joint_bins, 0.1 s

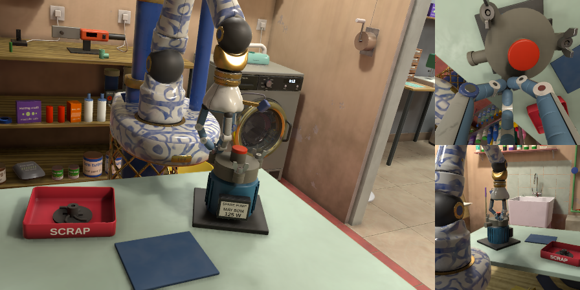R joints -8 13 0 115 -1 52 67, 444 53 152, 0 -1 -100, 52 -85 1, 6, tips 0 -10 144, 11 2 145, -11 6 144. Torso joints 515. Base. Camera 1257 -263 486, -87 34 -35, 31 94 14

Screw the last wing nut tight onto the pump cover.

123 127 123 128 130 127 164 0 128 128 128 128 128 128 128 128 128 128 128 128 128
